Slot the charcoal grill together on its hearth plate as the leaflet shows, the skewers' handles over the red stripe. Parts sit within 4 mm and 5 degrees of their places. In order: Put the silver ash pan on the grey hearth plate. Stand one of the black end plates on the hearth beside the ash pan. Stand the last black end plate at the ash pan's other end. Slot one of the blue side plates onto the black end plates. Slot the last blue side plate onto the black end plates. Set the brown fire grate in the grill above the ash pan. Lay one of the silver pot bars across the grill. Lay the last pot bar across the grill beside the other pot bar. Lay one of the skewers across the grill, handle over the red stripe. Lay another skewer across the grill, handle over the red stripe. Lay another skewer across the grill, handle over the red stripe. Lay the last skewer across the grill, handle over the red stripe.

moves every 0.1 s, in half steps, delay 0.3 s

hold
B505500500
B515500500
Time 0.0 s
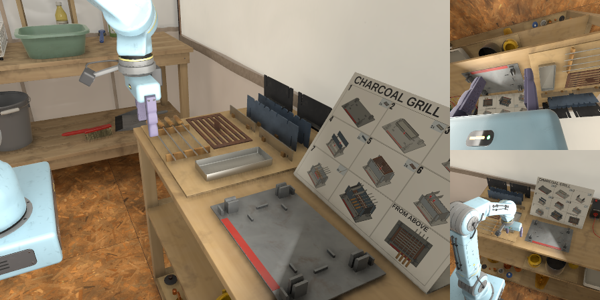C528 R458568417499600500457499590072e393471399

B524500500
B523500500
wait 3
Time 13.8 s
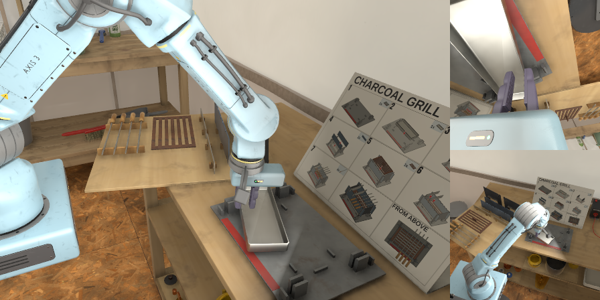C528 R508613401491600505401492491018e459504380

R502508500
hold
R500500500500500500482
hold
hold
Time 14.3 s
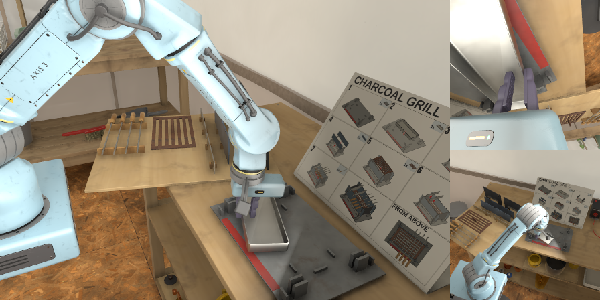C528 R508617401491600505401492491018e461506380

hold
hold
hold
R498500500
R498492500
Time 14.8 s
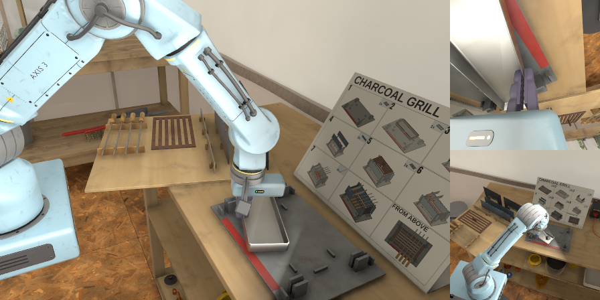C528 R509617402492600505401492491002e461506380

R500482498
R502462496500498500500
R509450493498496498500
R523462480498486496500
R539484465498474494500
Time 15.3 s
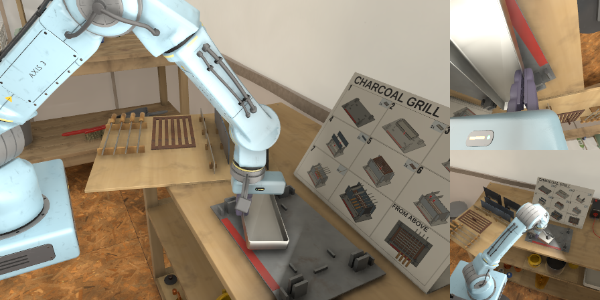C528 R509613401491599505401492490002e459504380

R545504455498468494500
R545514455499470492500
R541522459499474492500
R535524464498476494500
R521524479498484496500
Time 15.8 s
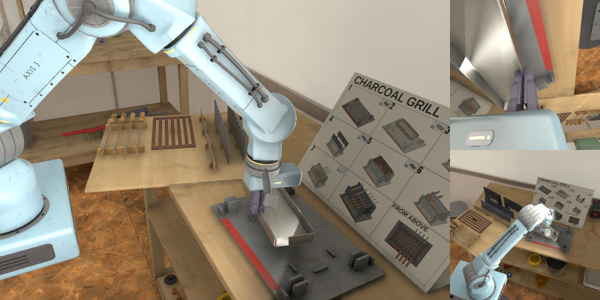C528 R519610391496600501406497467002e460506375

R511520489500492496500
R504512494
hold
hold
R500504502500500498500
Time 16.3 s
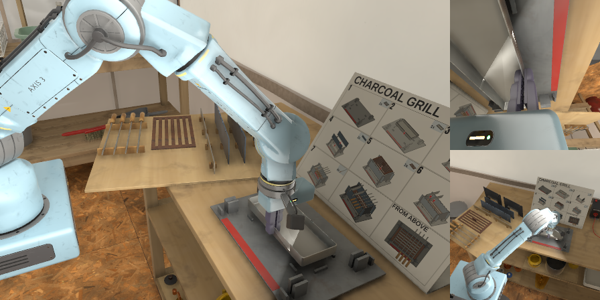C528 R523615386499600501410500457002e463512371

R500512504500500496500
R500516504
R500516502
R500514500
R498514498
hold
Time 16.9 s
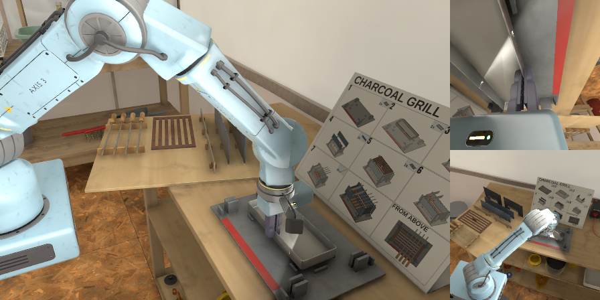C528 R523618387501600501410501457002e464513371

R500512500
hold
R500510500
R500508500
R500500500498502502500
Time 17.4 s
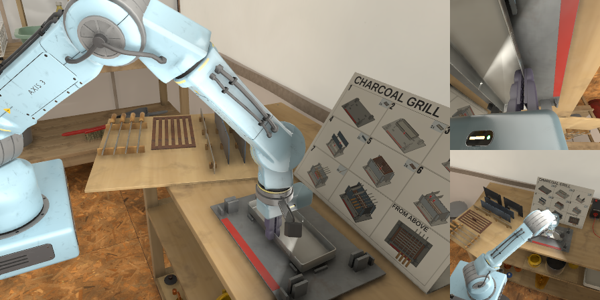C528 R523618387502600502410503457002e464513371

R500492498496502500500
R500490496494502502500
R502490498494502500500
R502494500
hold
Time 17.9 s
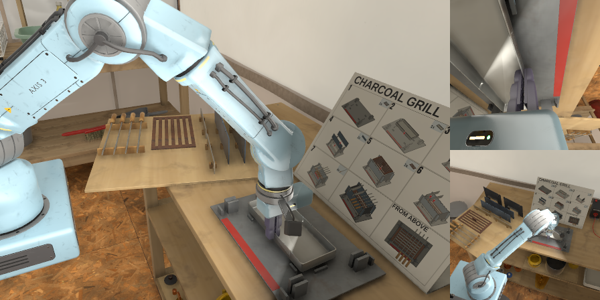C528 R523617386502600499409501458002e463512372

hold
hold
R500500498502498500500
R500502498
R500510500502498500500
R500514502
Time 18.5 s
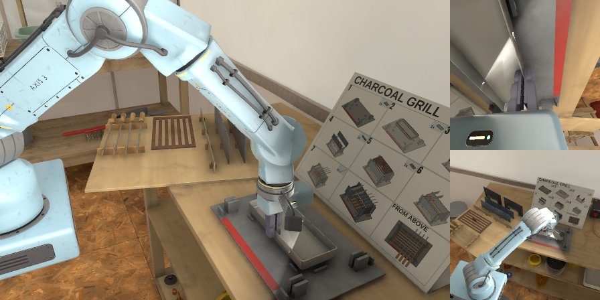C528 R524617386502600498409501458002e463512373

R500514500
R498510500
hold
hold
R500506500500500500512
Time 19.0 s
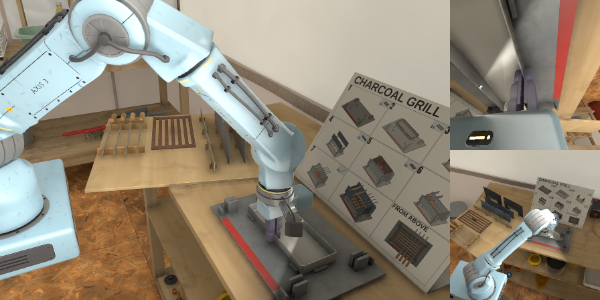C528 R524619386502600499410501457002e464513372

hold
hold
hold
R498490500
R496474500
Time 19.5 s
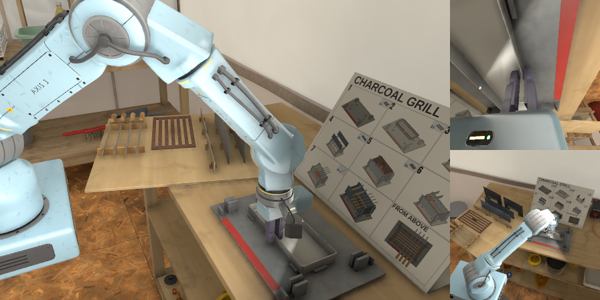C528 R524620386502600499410502457018e464514372

R497452512500502500500
R498436532500504500500
R500432560500506500500
R500448582502508500500
R499462596502510500500
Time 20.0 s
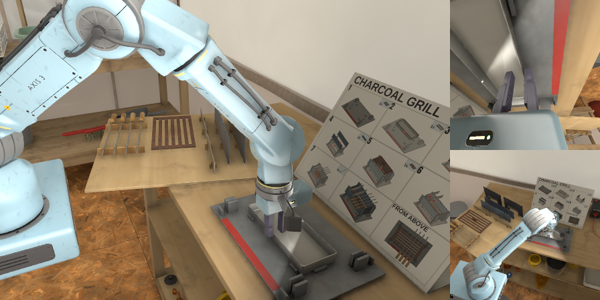C528 R523613388502600499409502458018e461508374

R499466600500510498500
R501464602500510498500
R501464602502510498500
R499466598502510500500
R499466598502510500500
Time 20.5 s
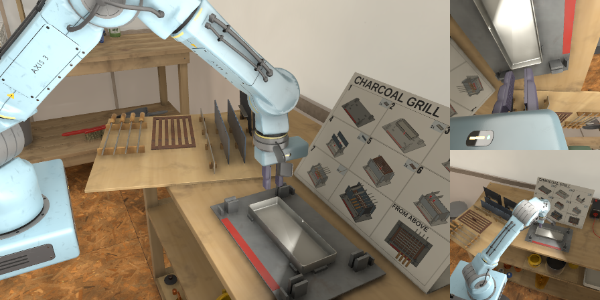C528 R523600412503600499406503465018e459502389

R499466600502510498500
R499466600502510498500e501502550
R501466600500510498500e502506552
R501468598500510498500e502510556
R499472598502510498500
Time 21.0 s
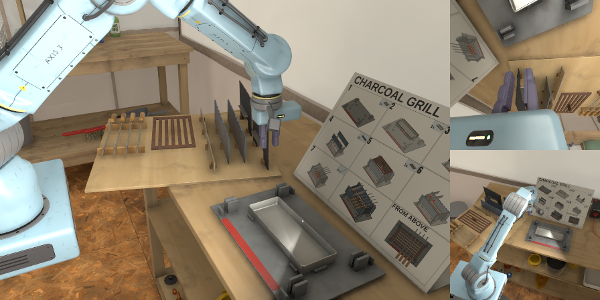C528 R523589442504600501403504475018e459501404

R500478592502508498500
R499488574500506500500
R499502546500504500500
R500508524
hold
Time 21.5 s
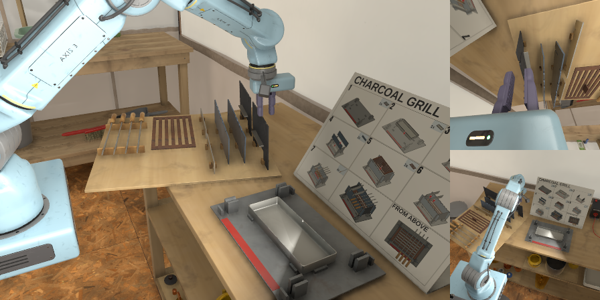C528 R523582467506600501402506483018e459505419

hold
R500500498500502500500
hold
hold
R499510510
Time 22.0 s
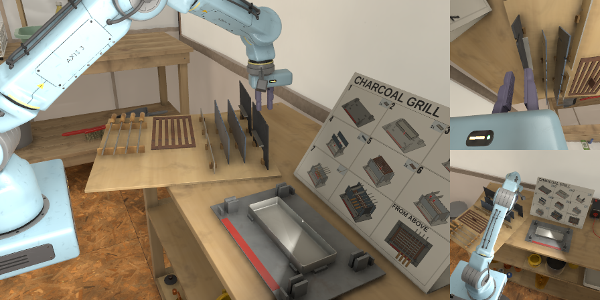C528 R523583470506600501401506484018e460506421

R497522520
R496534526
R498538524
R500542522
R501540516
